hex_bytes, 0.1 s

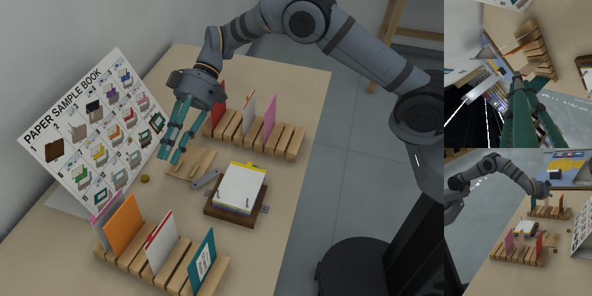R -127 610 572, -40 52 -75, 3 83 56, 23. Base. Camera 832, 0 72 70, 100 0 0

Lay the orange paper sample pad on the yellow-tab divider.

8918078C07917C3726D1F800800800
